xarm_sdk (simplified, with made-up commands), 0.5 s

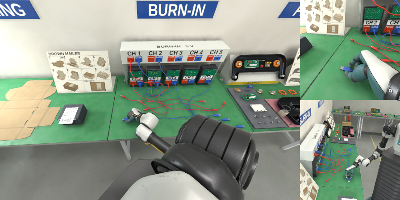R 425 -281 13, 46 46 -76, 71 -71 0, 2, tips 16 34 124, 16 58 125, 6 44 72, -10 40 63, -21 40 57. Base. Head -49 49. Camera 52 -62 688, 42 -50 -76, -75 -66 2
arm.set_servo_cartesian([424.9, -281.1, 13.5, 179.9, -40.6, 45.0])
arm.set_gripper_position(19)
arm.move_thumb(16.4, 34.0, 124.3)
arm.move_index(15.9, 58.5, 124.8)
arm.move_middle(6.2, 43.9, 71.6)
arm.move_ring(-9.7, 40.2, 63.5)
arm.move_little(-21.1, 39.6, 57.1)
base.move(0.0, 0.0, 0.0)
head.move(-48.8, 48.6)

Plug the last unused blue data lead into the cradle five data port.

arm.set_servo_cartesian([420.6, -308.4, 69.9, 187.0, -37.2, 31.0])
arm.set_gripper_position(0)
arm.move_thumb(15.7, 41.9, 122.0)
arm.move_index(16.5, 52.3, 123.1)
arm.move_middle(6.3, 44.1, 65.7)
arm.move_ring(-9.6, 40.1, 58.6)
arm.move_little(-21.0, 40.2, 52.9)
base.move(0.0, -0.2, 0.0)
